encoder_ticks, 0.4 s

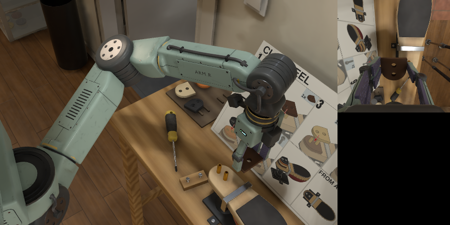R joints -41 109 69 96 -112 -108 17, 691 -89 977, 0 1 -100, -98 -19 -1, 58. Torso joints 556. Base. Camera 319 -461 1691, 28 60 -75, 91 -42 0
1585,3288,2838,3141,779,823,2240,58,556,0,0,2048

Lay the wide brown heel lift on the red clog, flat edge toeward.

1532,3279,2805,3243,749,830,2190,51,557,0,0,2048
